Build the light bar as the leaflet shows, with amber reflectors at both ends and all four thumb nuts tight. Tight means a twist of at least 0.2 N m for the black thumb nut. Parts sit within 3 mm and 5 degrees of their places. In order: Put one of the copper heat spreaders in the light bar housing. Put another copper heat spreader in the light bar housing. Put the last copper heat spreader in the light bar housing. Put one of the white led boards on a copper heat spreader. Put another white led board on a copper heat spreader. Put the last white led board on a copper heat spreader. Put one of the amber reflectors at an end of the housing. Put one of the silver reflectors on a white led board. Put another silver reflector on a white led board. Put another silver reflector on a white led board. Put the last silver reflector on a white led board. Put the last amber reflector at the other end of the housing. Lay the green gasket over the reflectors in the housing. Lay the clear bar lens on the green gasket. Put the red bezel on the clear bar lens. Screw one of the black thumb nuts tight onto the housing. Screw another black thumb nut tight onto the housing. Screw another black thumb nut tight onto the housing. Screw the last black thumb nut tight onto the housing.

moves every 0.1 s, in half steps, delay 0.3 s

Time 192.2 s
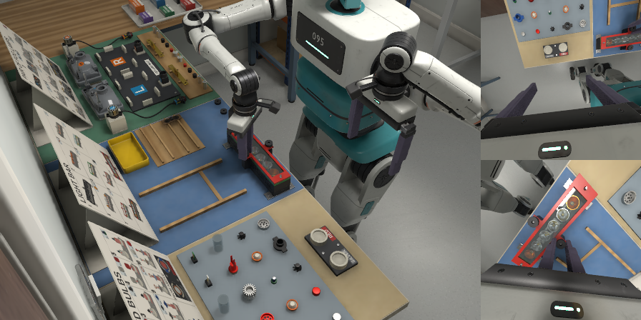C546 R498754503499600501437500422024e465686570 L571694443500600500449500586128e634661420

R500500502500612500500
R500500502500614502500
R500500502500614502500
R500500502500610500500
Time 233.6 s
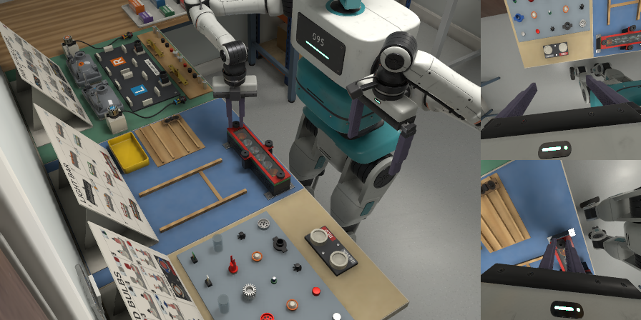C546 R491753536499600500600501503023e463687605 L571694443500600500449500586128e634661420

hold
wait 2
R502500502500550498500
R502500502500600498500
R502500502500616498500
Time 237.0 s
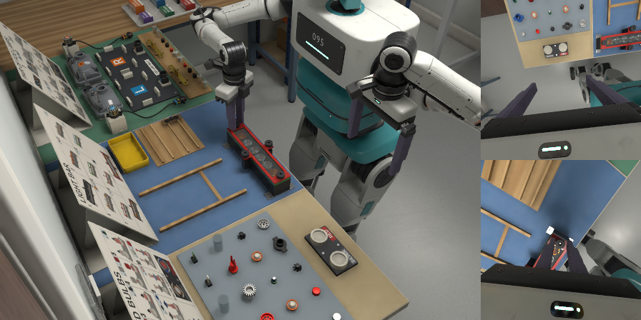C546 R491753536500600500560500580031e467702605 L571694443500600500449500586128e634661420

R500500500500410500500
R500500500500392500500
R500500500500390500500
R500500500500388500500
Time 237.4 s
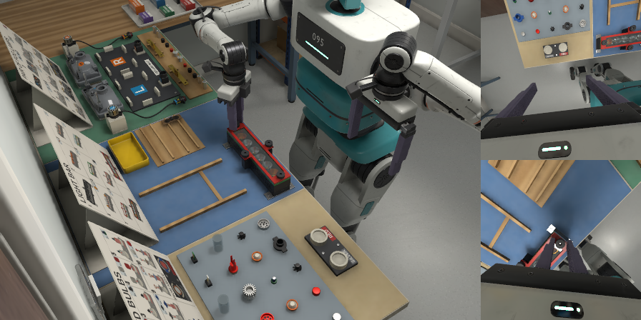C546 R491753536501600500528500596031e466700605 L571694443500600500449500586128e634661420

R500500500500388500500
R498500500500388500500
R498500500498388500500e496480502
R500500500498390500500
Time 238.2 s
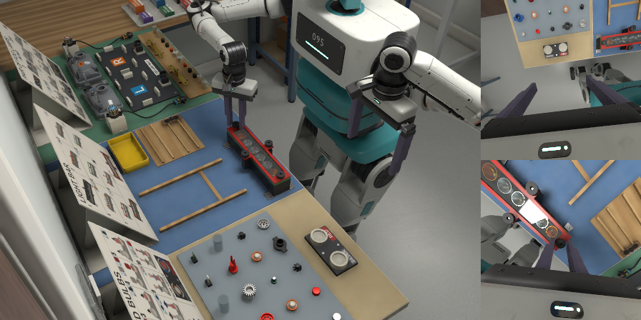C546 R491753536500600500401500517031e464694606 L571694443500600500449500586128e634661420

R500500500500388500500
R500500500500388500500
R500500500500388500500
R500498500500388500500
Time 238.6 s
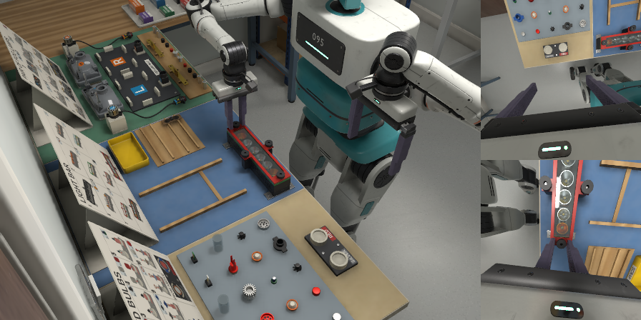C546 R491753536500600500422500437031e464692606 L571694443500600500449500586128e634661420

R500498500502390500500
R500500500502390500500e496484496
R500502500500388500500
R500500500500388500500
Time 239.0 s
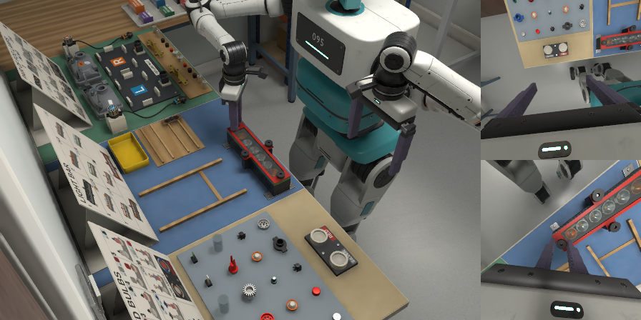C546 R491753536500600500495500400031e463690606 L571694443500600500449500586128e634661420

R500500500500388500500
R500500500500388500500
R500500500500388500500
R500500500500388500500
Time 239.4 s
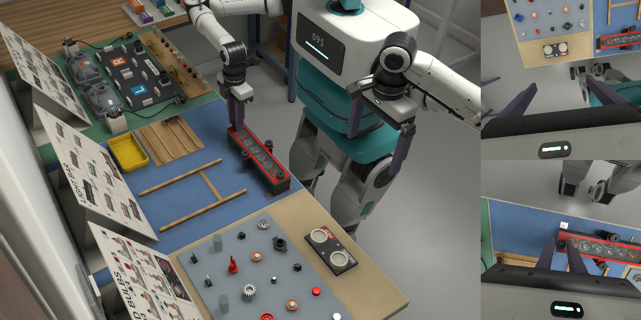C546 R491753536500600500572500430031e463688605 L571694443500600500449500586128e634661420

R500500500500396500484
R500500500500436500500
R500500500500478500500
hold
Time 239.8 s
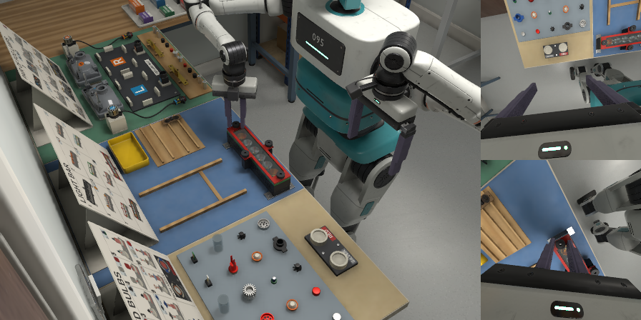C546 R491753536500600500600500505031e463686606 L571694443500600500449500586128e634661420

hold
hold
R502500500500508500500
R502500500500546500500e500498498
R502500500500588500500
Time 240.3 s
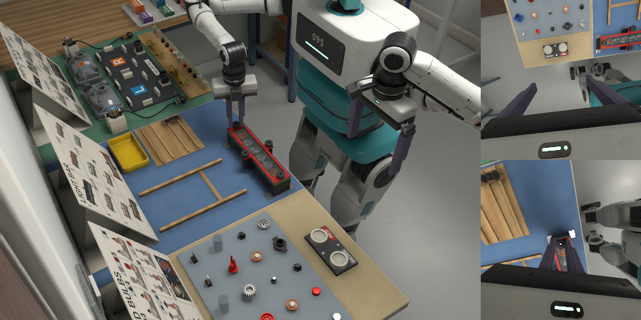C546 R491753536500600500599500515023e463686606 L571694443500600500449500586128e634661420

R502500500500608500500
R500500500500612498500
R500500500500612498500
R500500500500612500500
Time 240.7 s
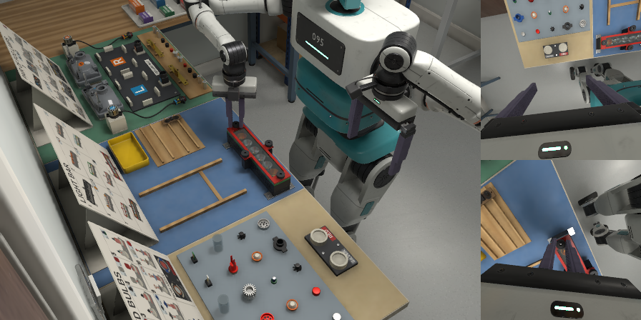C546 R491753536500600500596500471023e463687605 L571694443500600500449500586128e634661420

R500500500500612500500e500504500
R500500500500612500500
R500500502500612500500
R500500502500612500500
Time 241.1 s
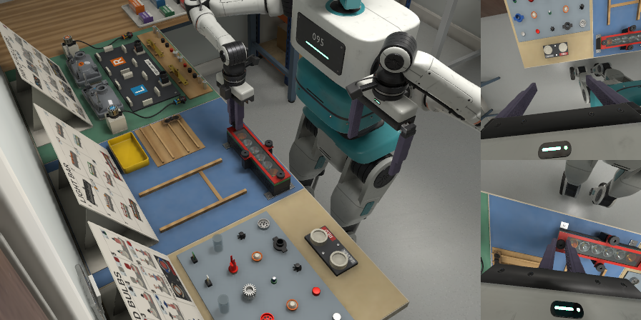C546 R491753536500600500541500409023e463689605 L571694443500600500449500586128e634661420

R500500502500612500500
R500500502500612500500
R500500502500612500500
R500500504500612500500
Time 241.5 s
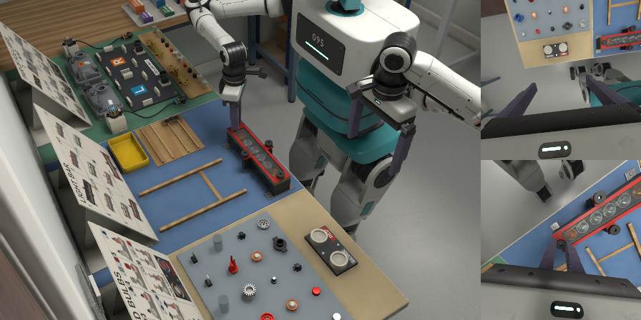C546 R491753535500600500459500409023e463691605 L571694443500600500449500586128e634661420

R500500504500612500500
R500500504500612500500e502504502
R500500504500612500500
R500500504502612500500
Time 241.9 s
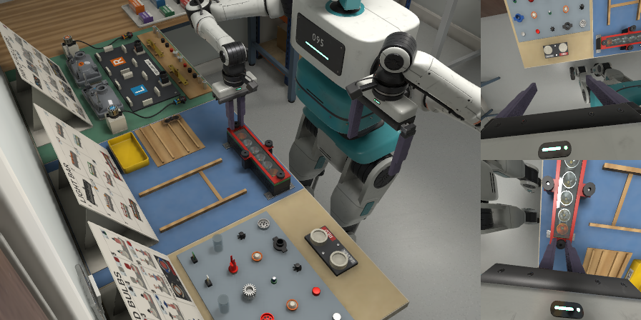C546 R491753535500600500405500470023e464694605 L571694443500600500449500586128e634661420

R502500504502612500500
R502500504500612500500
R502500504500612500500
R502500504500610498500
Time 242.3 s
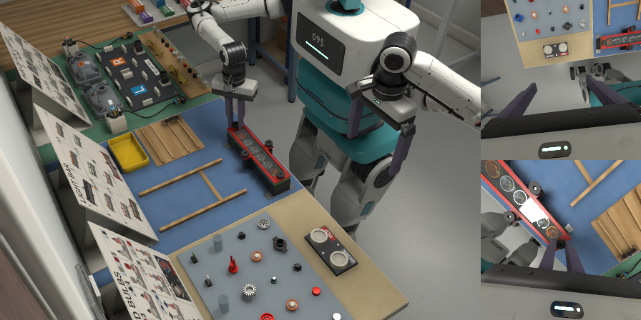C546 R491753535500600500414500552023e465696605 L571694443500600500449500586128e634661420

R502500504500610498500
R504500504500612498500
R504500502500612500500e504510496
R504500502500604500500
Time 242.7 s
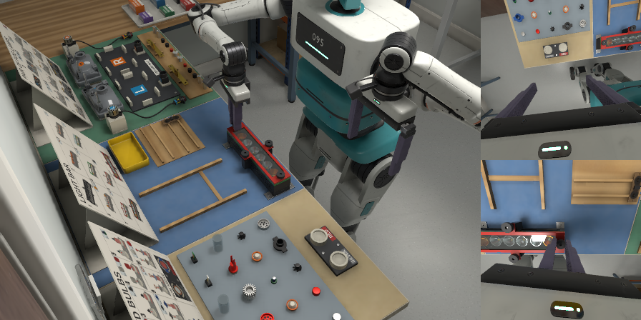C546 R491753536500600500481500598023e466699605 L571694443500600500449500586128e634661420

R504500502500564498500
R502500502500522498500
hold
hold
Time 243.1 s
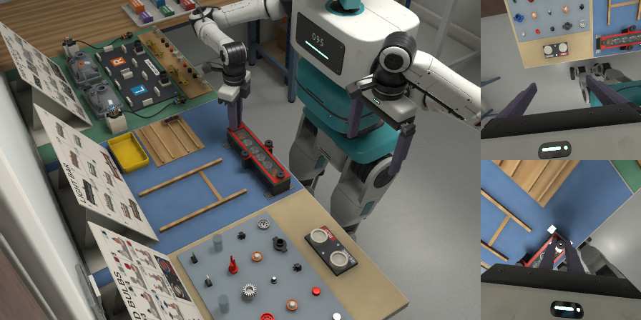C546 R491754536499600500556500583023e466702605 L571694443500600500449500586128e634661420

R502500502500500498510
R502500502500500498508
hold
R502500502502498500500
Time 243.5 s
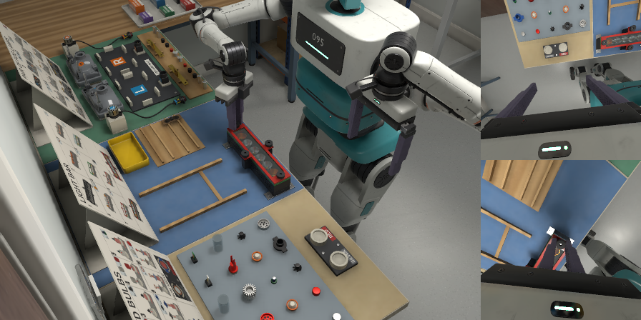C546 R491754536500600500560500580023e467702605 L571694443500600500449500586128e634661420

hold
hold
R500500498500474498500
R500500498500428500500
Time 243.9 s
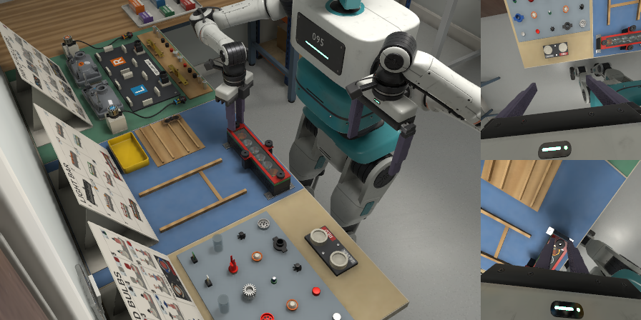C546 R491754536500600500560500580031e466702605 L571694443500600500449500586128e634661420

R500500500500398500500
R500498500500388500500
R500498500500386500500
R502500500500386498500
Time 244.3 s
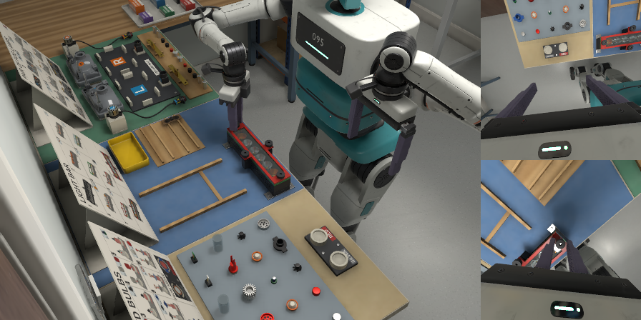C546 R491754536500600500518500598031e466700605 L571694443500600500449500586128e634661420

R500500500500388498500
R498500500498388500500
R500500500498386500500e495480507
R500500500500386500500
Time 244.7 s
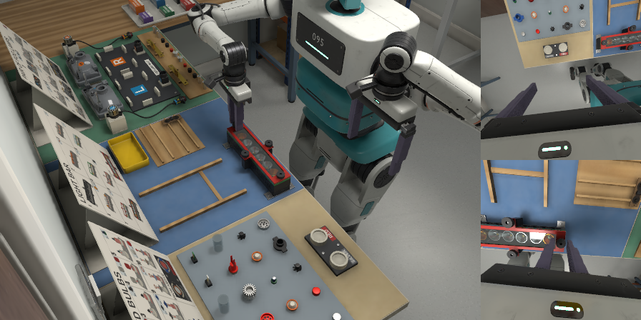C546 R491753536500600501437500578031e465697605 L571694443500600500449500586128e634661420

R500500500500388500500
R500500500500388500500
R500500502500386500500
R500500500500386500500
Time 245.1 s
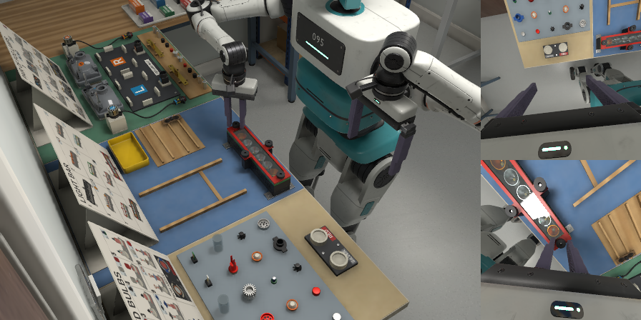C546 R491753536500600500400500504031e464694606 L571694443500600500449500586128e634661420

R500500498500386500500
R500500500500388500500
R500500500500388500500
R500500500500386500500
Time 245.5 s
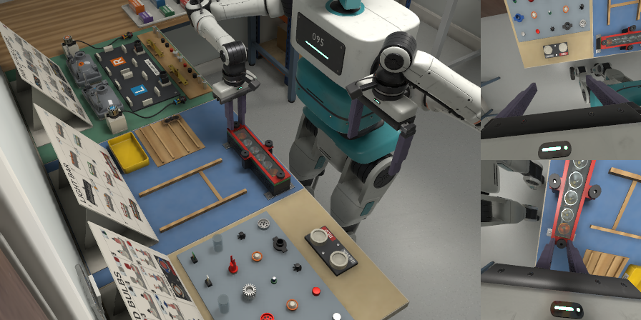C546 R491753536500600500432500427031e464692606 L571694443500600500449500586128e634661420

R500500500500386500500
R500500500502386500500e496484498
R500500500502388500500
R500500500500388500500
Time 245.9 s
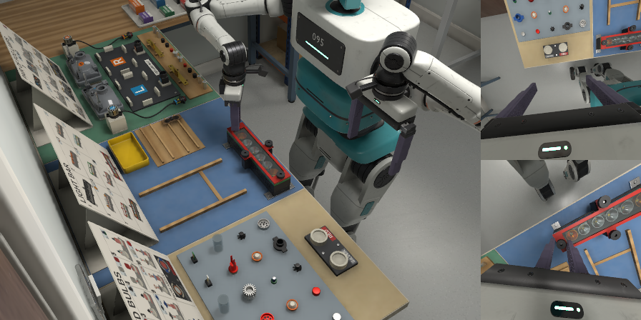C546 R491754536500600500511500401031e463690606 L571694443500600500449500586128e634661420

R500500500500412500484
R500500500500458500500
R500500500500490500500
hold
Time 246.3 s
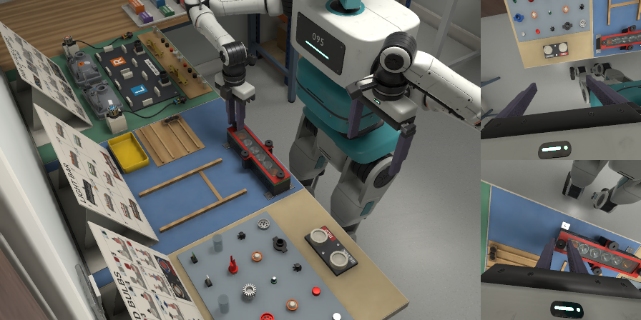C546 R491753536500600500578500437031e463687605 L571694443500600500449500586128e634661420

hold
hold
R500500500500526500500
R500500500500570500500
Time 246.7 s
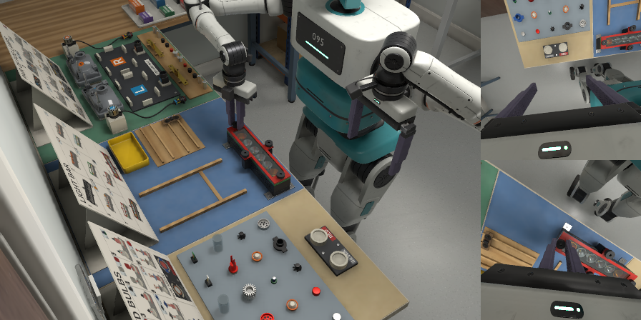C546 R491753536500600500580500441023e463687605 L571694443500600500449500586128e634661420

R500500500500602500490
R500500500500612500500
R500500502500614500500e500502502
R500500502500614500500
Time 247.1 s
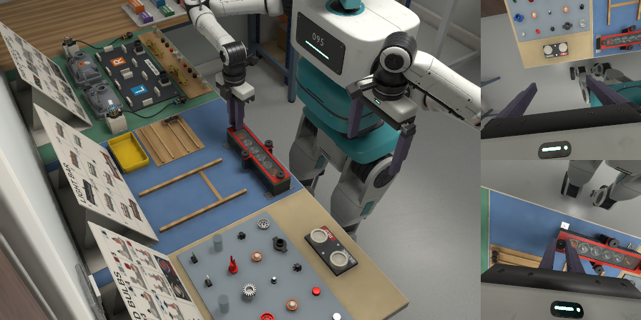C546 R491754536500600500546500411023e463689605 L571694443500600500449500586128e634661420

R500500502500614500500
R500500502500612500500
R500500502500612500500
R500500504500614500500
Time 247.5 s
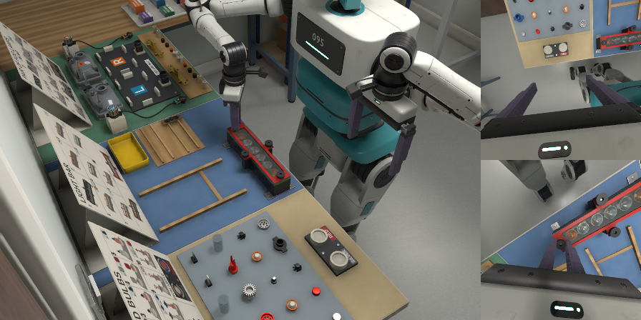C546 R491754536500600500463500407023e463690605 L571694443500600500449500586128e634661420

R500500504500614500500
R500500504500614500500
R500500504500614500500
R500500504500612500500
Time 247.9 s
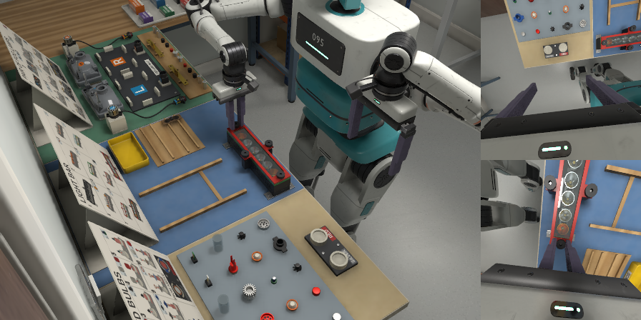C546 R491754535500600500406500467023e464693605 L571694443500600500449500586128e634661420

R502500504500612500500e502506502
R502500504500614500500
R502500504500614498500
R502500504500612498500
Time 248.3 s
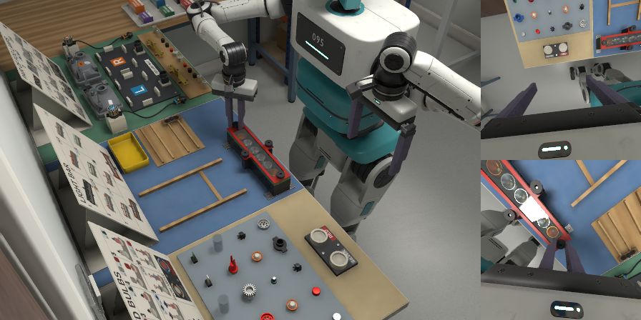C546 R491754535500600500413500549023e465696605 L571694443500600500449500586128e634661420

R502500504500612498500
R502500504500614498500
R504500502500614498500
R504500502500612500500
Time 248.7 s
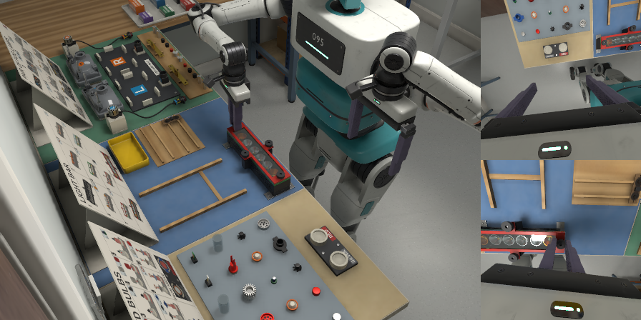C546 R491754536500600500480500598023e466699606 L571694443500600500449500586128e634661420

R504500502500588500500e502506498
R502500502500542498500
R502500502500510498500
hold
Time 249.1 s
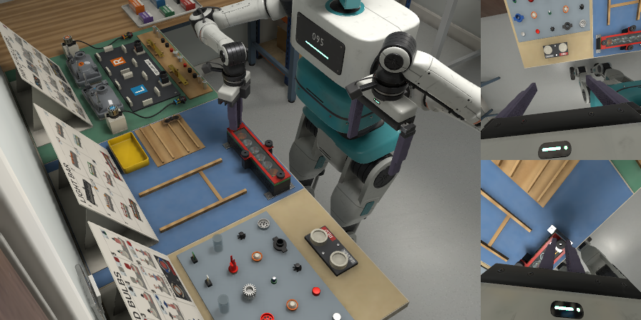C546 R491754536499600500556500583023e467702605 L571694443500600500449500586128e634661420

hold
R502500502500498500510
R502500502500498500509
hold
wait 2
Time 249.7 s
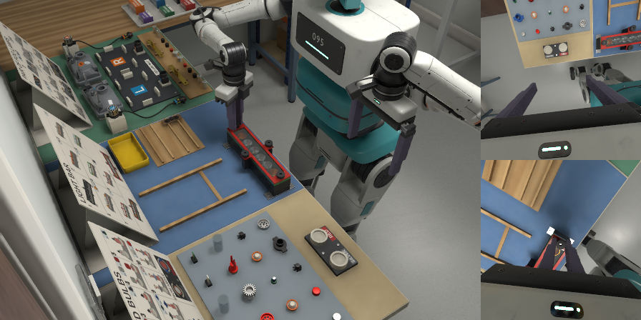C546 R491754536500600500560501580023e467701605 L571694443500600500449500586128e634661420

hold
R500500498500474500500
R500500500500430500500
R500500500500398500500
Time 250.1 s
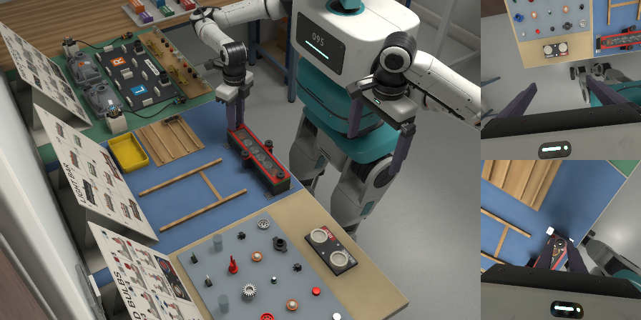C546 R491754536500600500559500581032e467701606 L571694443500600500449500586128e634661420

R500500500500388500500
R500498500500386500500
R500498500500386500500
R500500500500388500500
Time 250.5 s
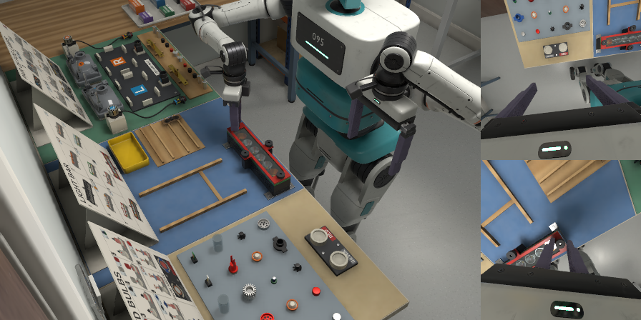C546 R491754536500600500497500600032e466699606 L571694443500600500449500586128e634661420

R500500500500388500500
R500500500500386500500
R500500500500386500500
R500500500500388500500
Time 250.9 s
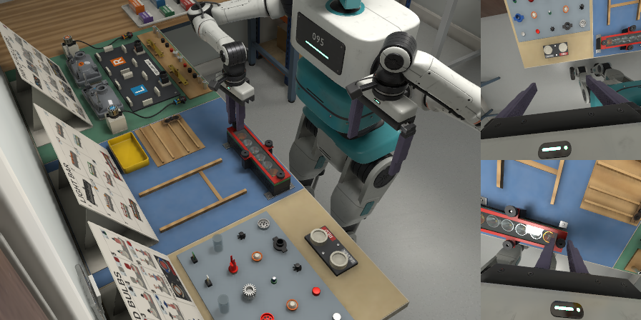C546 R491754536500600500422500563032e465696606 L571694443500600500449500586128e634661420

R500500500500388500500
R500500500500386500500e496482498
R500500500500386500500
R500500500500386500500
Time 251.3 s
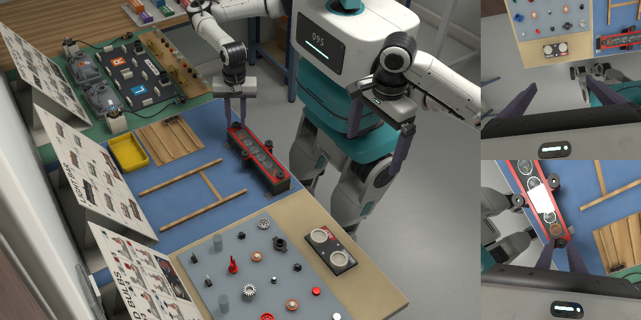C546 R491754536500600500402500483032e464694606 L571694443500600500449500586128e634661420

R500500500500386500500
R500500500500388500500
R500500500502388500500
R500500500502386500500
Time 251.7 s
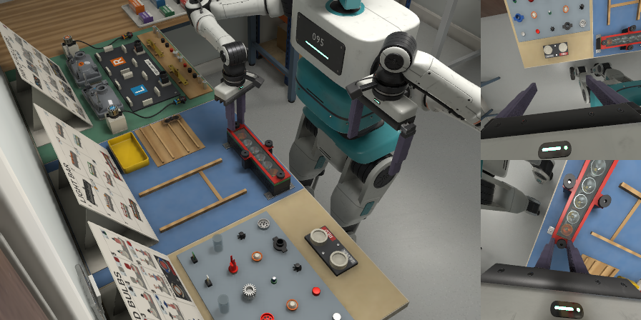C546 R491754536500600500449500414032e464691606 L571694443500600500449500586128e634661420

R500500498500386500500
R500500500500388500500
R500500502500388500500
R500500500500412500483e498488500
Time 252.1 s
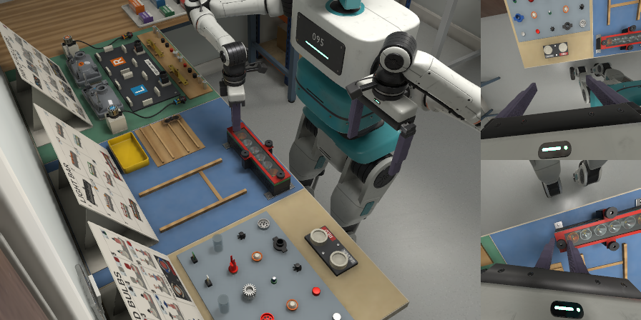C546 R491754536500600500532500405032e463689605 L571694443500600500449500586128e634661420

R500500500500458500500
R500500500
R500500500500500500500
hold
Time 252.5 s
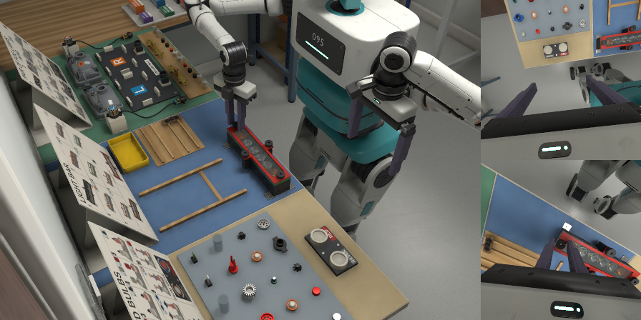C546 R491754536500600500580500440032e463687606 L571694443500600500449500586128e634661420

hold
R500500500500526500500
R500500500500570500500
R500500500500602500500
R500500500500612500500
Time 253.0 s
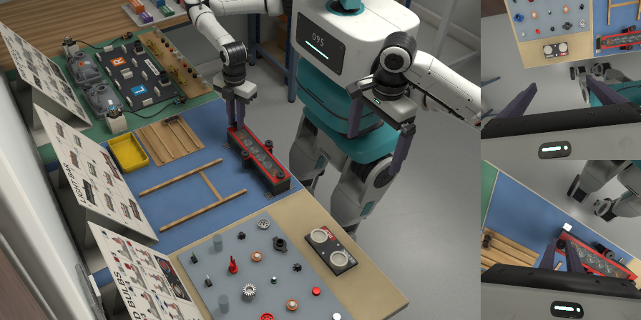C546 R491754536500600500579500439023e463687606 L571694443500600500449500586128e634661420

R498500500500612500500
R498500502500612500500e500504504
R498500502500614500500
R498500502500614500500
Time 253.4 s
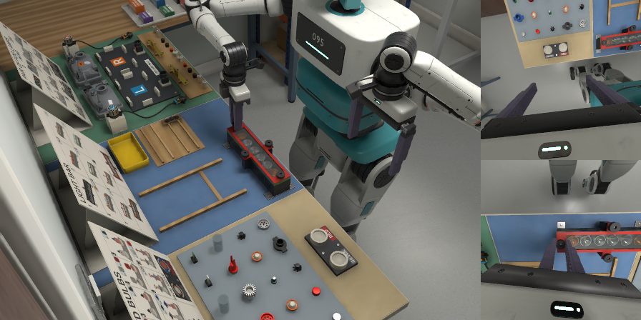C546 R491754536500600500516500401023e463690605 L571694443500600500449500586128e634661420

R498500502500614500500
R498500504500614500500
R498500504500614500500
R500500504500612500500
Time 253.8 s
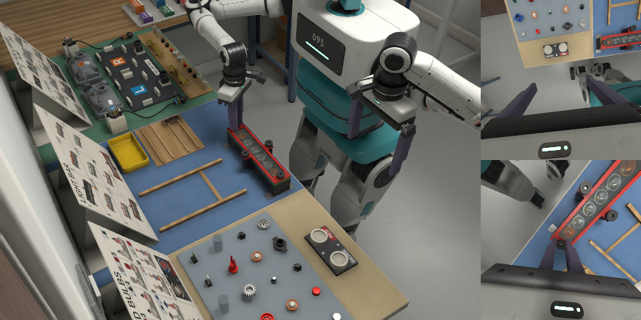C546 R491754535500600500436500423023e464692605 L571694443500600500449500586128e634661420

R500500504502612500500e500506502
R500500504502614500500
R501500506500614500500
R503500506500614500500
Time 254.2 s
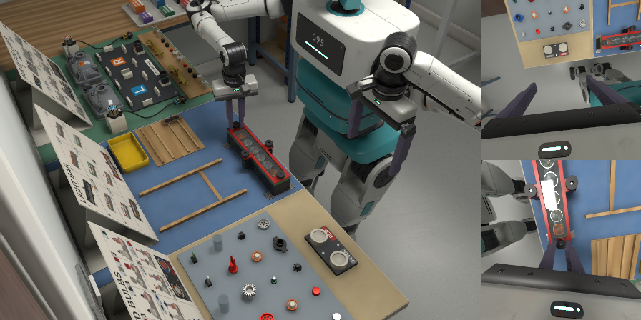C546 R491754535500600500400500498023e464694605 L571694443500600500449500586128e634661420

R502500504502608498500
R502500504502598498500
R500500502500592500500
R498500500500590502500
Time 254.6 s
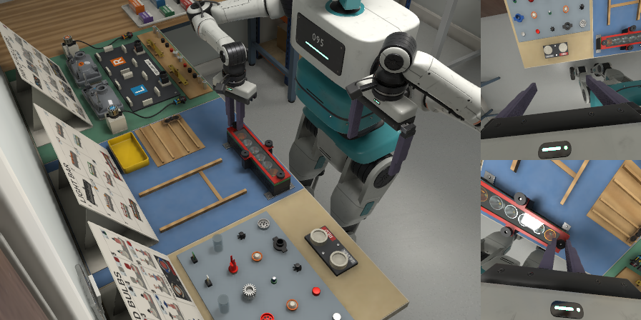C546 R491754536500600499432500573024e465697606 L571694443500600500449500586128e634661420

R498500502500588500500
R498500502500588500500
R498500502502590500500e502506498
R500500502502590500500
